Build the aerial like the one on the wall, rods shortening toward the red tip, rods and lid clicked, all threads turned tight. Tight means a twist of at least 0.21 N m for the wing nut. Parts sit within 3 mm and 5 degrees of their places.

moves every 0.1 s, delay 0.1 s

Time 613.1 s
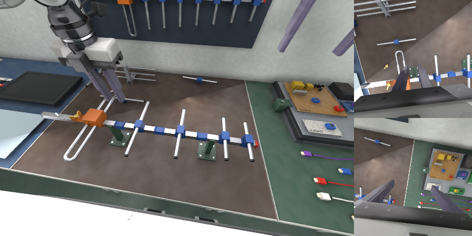C552 R588544339500600500599500486128e606502271 L449575331503600509599499484032e386511282 E508552

L462500537506500500500e489507490
L462499538506500500500e492507493
L463500538505500500500e494507495
L463500538505500500500e496506497
L463499538505500499500e498505500
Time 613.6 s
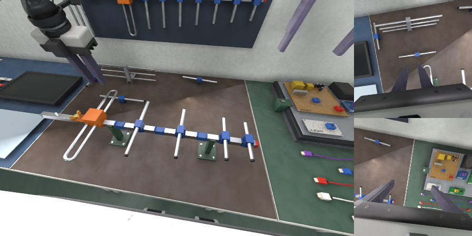C552 R588543339500600500599500486128e606502271 L426574354504598520599499484032e381514279 E508552

L462499538506500499500e499504501
L463501538506499500500
L464503538506499500500
L466505539506500500500
L467511540506500500500
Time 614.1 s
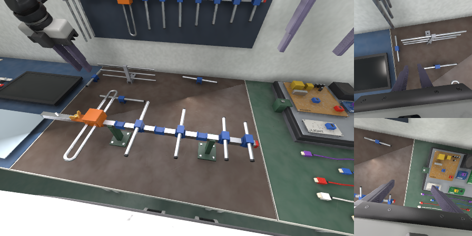C552 R588543339500600500599500486128e606502271 L407576373505596528599499484032e383517282 E508552

L471518539506500500500
L477526538506500499500
L484532535505500499500
L492535528505500500500
L500533520504499500500e511512511
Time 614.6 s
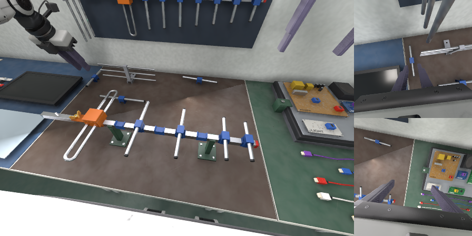C552 R588543339500600500599500486128e606502271 L395592392506593537599500484032e391526292 E508552

L503526513503499500500e508509508
L503518509
L502510504
hold
hold
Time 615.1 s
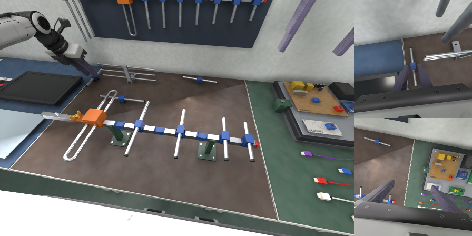C552 R588543339500600500599500486128e606502271 L396599395506592538599500484032e394529295 E508552

hold
L500506503
L501511505
L501510505
L500507503
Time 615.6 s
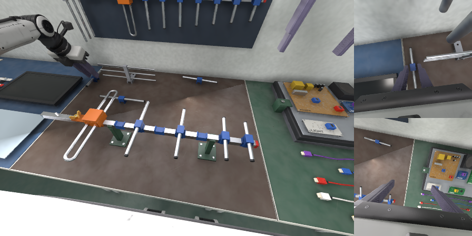C552 R588544339500600500599500486128e606502271 L396602397506592538599500484032e396531296 E508552

hold
L500501501
L500500501500501500468
hold
L500500499500500500500
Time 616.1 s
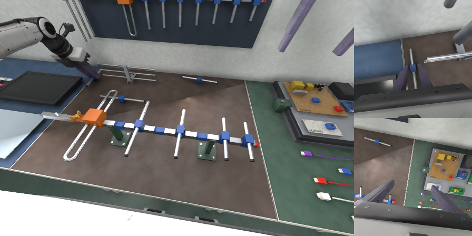C552 R588543339500600500599500486128e606502271 L396603398506592538599500484032e397532297 E508552

hold
hold
hold
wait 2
L499489496
L499477491
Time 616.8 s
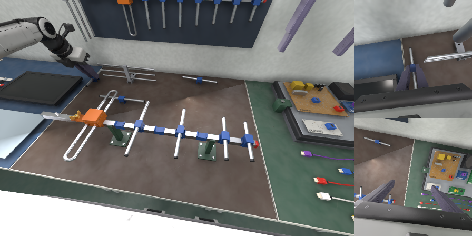C552 R588544339500600500599500486128e606502271 L396601397506592539599500484019e395531296 E508552

L499465484
L501459480
L508458475e480478477
L515461472e482480477
L523467469e484486479
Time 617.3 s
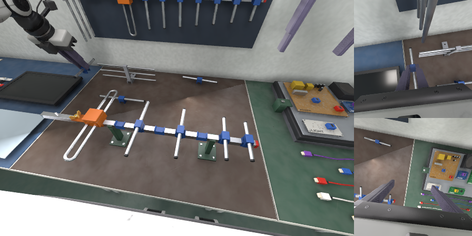C552 R588543339500600500599500486128e606502271 L399580385506592539599500484019e384520284 E508552

L529474468e486490480
L535481467
L539488468
L542494469
L544497470
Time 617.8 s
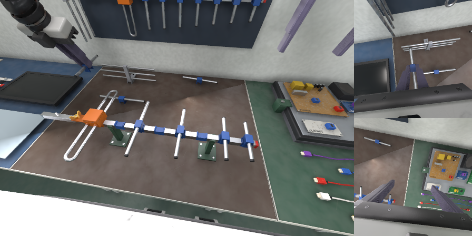C552 R588544339500600500599500486128e606502271 L419571367506592539599501484019e378518276 E508552

L544499470e502494500
L545500471e504491502
L544500471e506491505
L544500471e508491507
L544500471e511490510
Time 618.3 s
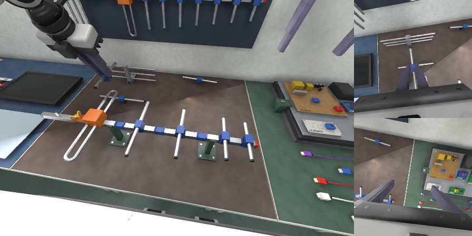C552 R588544339500600500599500486128e606502271 L443570351506592539599500484019e381513277 E508552

L544500471e514488512
L543500471e517487514
L543500470e521485515
L544500470e525483516
L544500471e529483517
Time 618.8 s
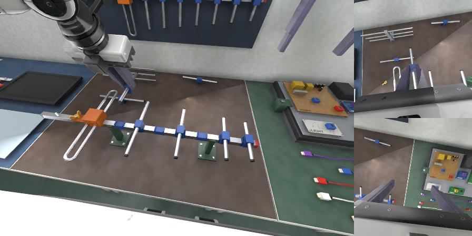C552 R588543339500600500599500486128e606502271 L467570335506592539599501484019e392505286 E508552

L544500471e532483517
L544500471e535482516
L544499471e539483515
L543500471e542484513
L543500471e545485510
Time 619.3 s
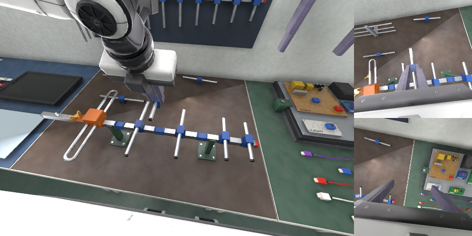C552 R588544339500600500599500486128e606502271 L492570318506592539599501484019e414495294 E508552

L544500471e547486507
L544500471e549488504
L542500472e548490501
L536503475e542494499
L529508480e534498499
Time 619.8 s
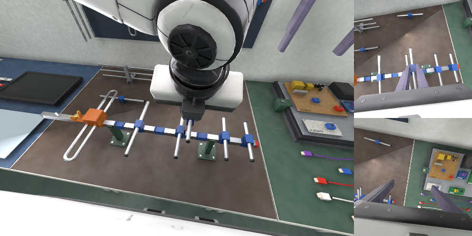C552 R588543339500600500599500486128e606502271 L516571302506592539599501484019e441489296 E508552

L518512488
L508513496
L502509499
hold
hold
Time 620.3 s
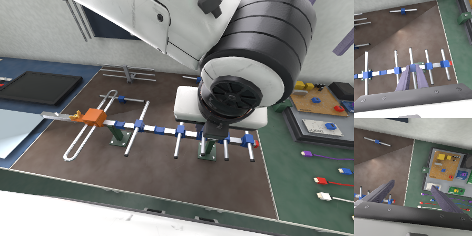C552 R588543339500600500599500486128e606502271 L520575300506592538599500484019e448490297 E508552

hold
L499503500
L499508500
L500510500
L500510500500501499500
L500511500
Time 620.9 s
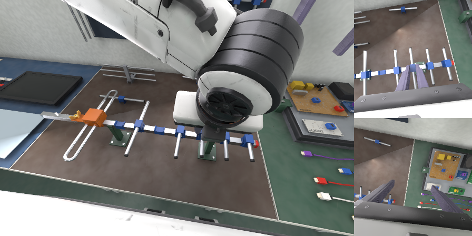C552 R588543339500600500599500486128e606502271 L520579300506592539599500484019e448491298 E508552

L500510501
L500509502
L500513502
hold
L500513503
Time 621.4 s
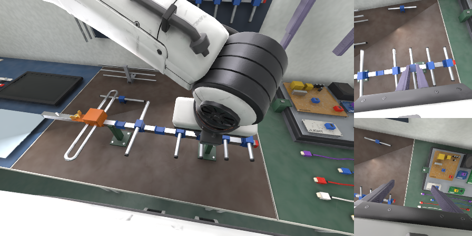C552 R588543339500600500599500486128e606502271 L520581300507592539599499483019e449492299 E508552

hold
hold
L500505501
L500499500
L500498500
hold
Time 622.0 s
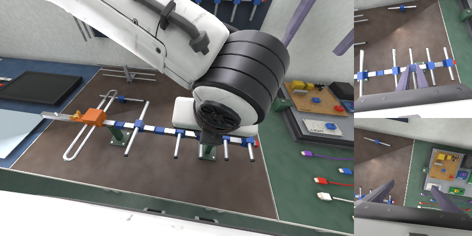C552 R588543339500600500599500486128e606502271 L519581300507592539599499483019e448492298 E508552

hold
hold
L500497500500500500513
hold
hold
hold
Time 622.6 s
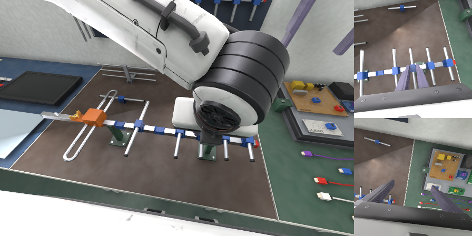C552 R588543339500600500599500486128e606502271 L520580300508592539599499483032e448492298 E508552

L499501499
hold
hold
hold
L500489500
L500479503500499500500e494490494
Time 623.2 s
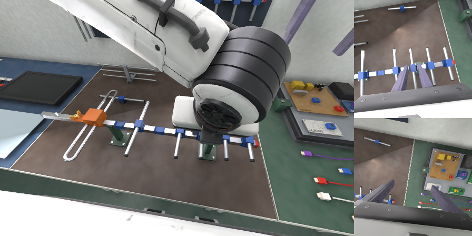C552 R588543339500600500599500486128e606502271 L519580300507592539599499483032e448491298 E508552

L502483517500494497500e491494497
L503494530499489494500
L503503536499485491500
L504508536500484490500
L503509534499484491500
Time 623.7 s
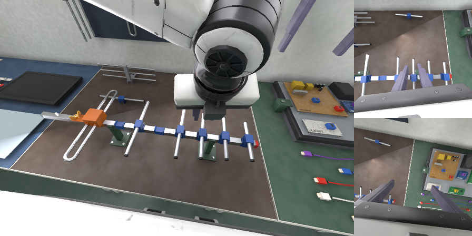C552 R588543339500600500599500486128e606502271 L521575315510591540599487505032e443494299 E508552

L503510534499484491500
L503510535499484490500e496511506
L504510535499485490500e497511506
L504509535499485490500e498513507
L503509535499484490500e499514507
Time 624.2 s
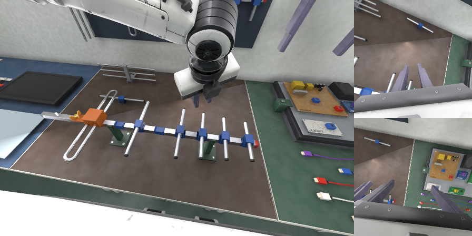C552 R588543339500600500599500486128e606502271 L522581332514591540591472532032e441501303 E508552

L503510535499484491500e500514506
L504510535498485490500e501515506
L504509534498485490500
L503509534498484490500
L503510534498485490500
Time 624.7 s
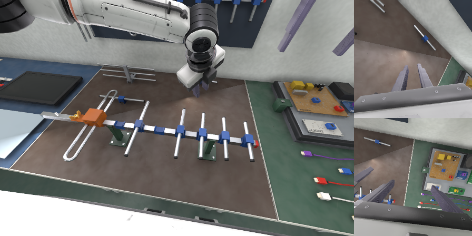C552 R588543339500600500599500486128e606502271 L524586352518589541570459558032e441509307 E508552

L503510535498485490500
L504509535498485490500
L504509535498485490500e510515504
L503509535498485490500e511514503
L503509534497485490500
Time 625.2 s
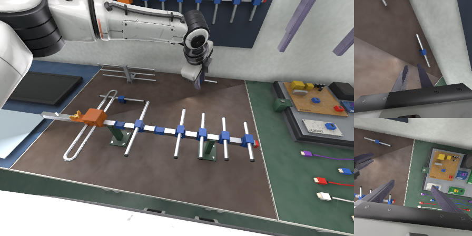C552 R588543339500600500599500486128e606502271 L526591371522588543542452577032e446519309 E508552

L503509533497486491500
L504508530498488492500
L503506524499492495500
L502504517500496497500
L501502509
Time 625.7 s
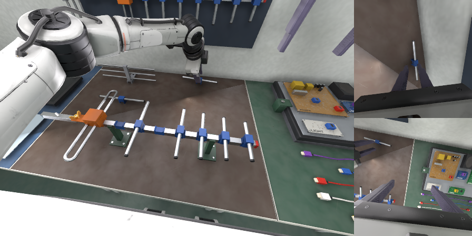C552 R588544339500600500599500486128e606502271 L527596387525587543517452586032e454528310 E508552

L500501503
hold
hold
L501505503
L503511506
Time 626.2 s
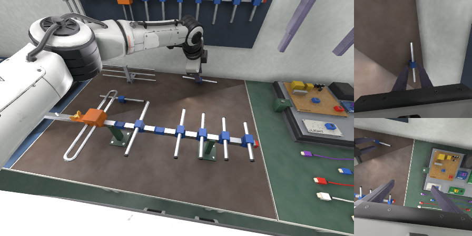C552 R588544339500600500599500486128e606502271 L528596389525586544517452586032e455530310 E508552

L504515507500500501500
L504515507
L503511506
L502507504
hold
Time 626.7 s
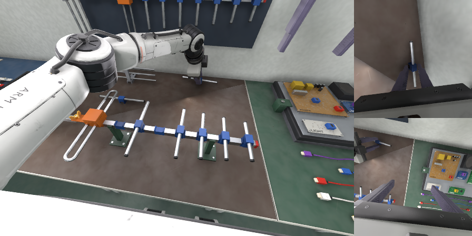C552 R588544339500600500599500486128e606502271 L529603392524587544517452586032e462535308 E508552

hold
L500500500500500500468
hold
L500500500
hold
hold
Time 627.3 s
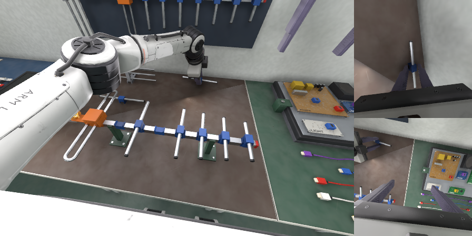C552 R588544339500600500599500486128e606502271 L530604392524587544517452586027e462535308 E508552

hold
hold
hold
hold
L497495496
L494484490499501501500e481481503
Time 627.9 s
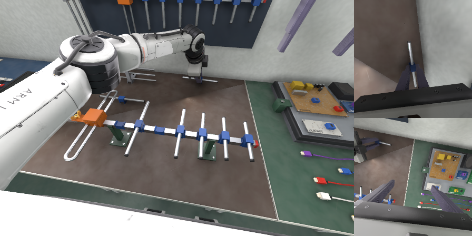C552 R588543339500600500599500486128e606502271 L529602392524587544517452586020e460534309 E508552

L491473485499506504500
L490467481498511507500
L489468479497514509500
L488470478496515509500
L487472475496515509500
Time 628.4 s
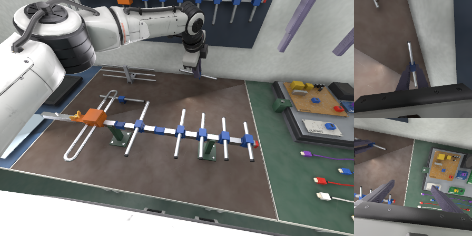C552 R588544339500600500599500486128e606502271 L524587382521590537537457583019e451521309 E508552

L487475472496516509500
L486479470496516509500e485481496
L485482469496516508500e484481496
L484485468496516508500
L484487466495516507500
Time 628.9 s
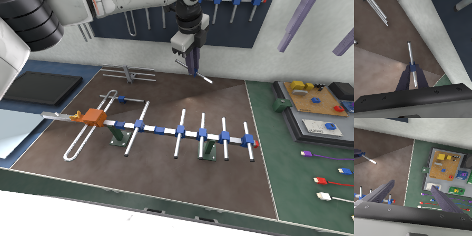C552 R588544339500600500599500486128e606502271 L516575367516595526566470569019e442512308 E508552

L484491465495516507500
L484494465495516507500
L484496465494516506500
L484498464494516505500e484494496
L484499464494517505500
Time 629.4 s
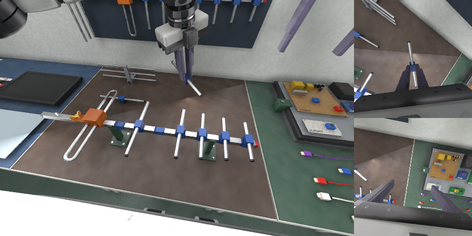C552 R588544339500600500599500486128e606502271 L507571347510599513587484547019e431508306 E508552

L484499464494517505500
L485500464494516504500
L484500464494516504500
L484500464494517504500e488499497
L484499464493517503500e488498496
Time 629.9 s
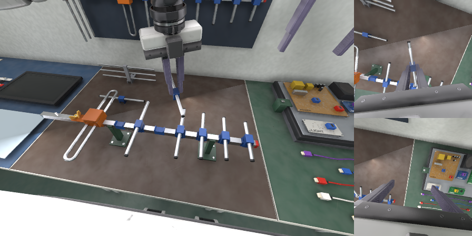C552 R588543339500600500599500486128e606502271 L498570327505600501598495518019e423507304 E508552

L484499464493516503500
L485500465493516502500
L486504468494514502500
L488508472495512501500
L492512481496507501500
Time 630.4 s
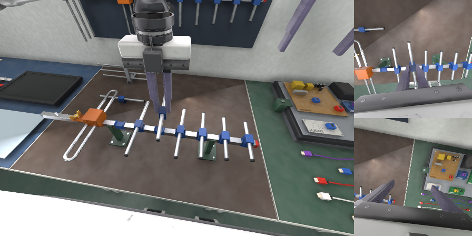C552 R588543339500600500599500486128e606502271 L490571308499599489599500489019e416509302 E508552

L497513491498503500500
L499508497
hold
L500501500
hold
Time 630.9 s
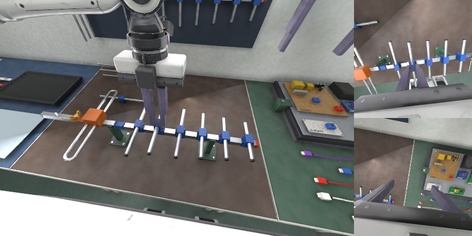C552 R588543339500600500599500486128e606502271 L489575304498599487599499484019e415511303 E508552

hold
hold
L500501501499499496500
L500502501498499492500
L500502501498500494500
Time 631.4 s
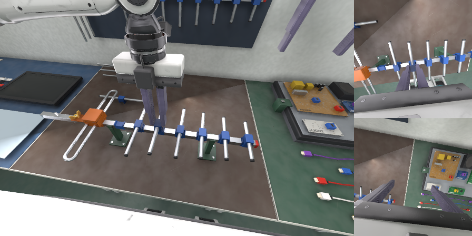C552 R588543339500600500599500486128e606502271 L489576304504599485599493485019e412513302 E508552

L501503500499500498500
L501507500
L500510500
L500510500e499501500
L500510499
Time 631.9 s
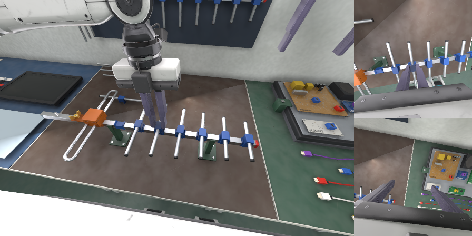C552 R588543339500600500599500486128e606502271 L489580304506599484598492485019e411515302 E508552

L500510499
L501513499
L501513499
hold
hold
L500506500
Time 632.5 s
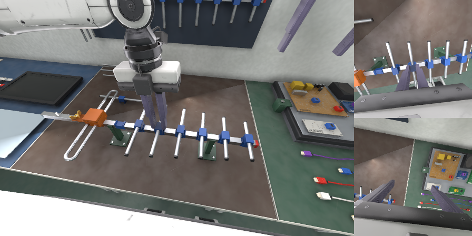C552 R588543339500600500599500486128e606502271 L489580305506599485598492485019e411515303 E508552

L500499500
L500497500
hold
hold
hold
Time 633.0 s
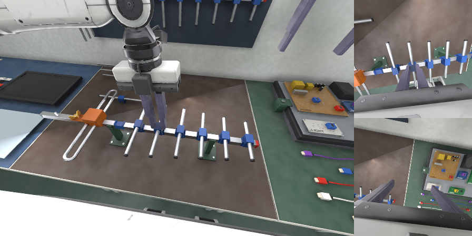C552 R588543339500600500599500486128e606502271 L489580304506599485598492485019e411515302 E508552

L501497500500500499513
hold
hold
hold
hold
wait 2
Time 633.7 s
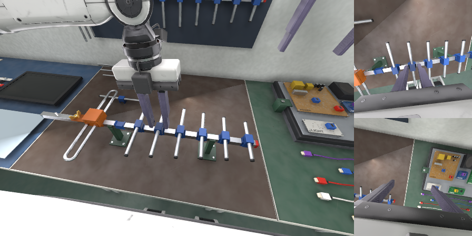C552 R588543339500600500599500486128e606502271 L489579305507599485598491485032e411515302 E508552

L499501500
hold
hold
hold
L500492500
L500482501
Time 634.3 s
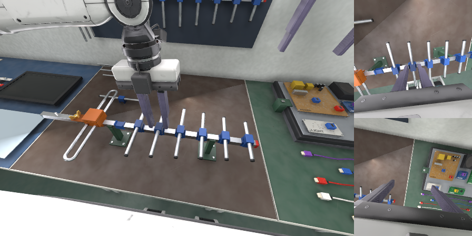C552 R588543339500600500599500486128e606502271 L489578305507599485598491485032e410514302 E508552

L501478499
L501478497
L502482497
L502487497
L501493498
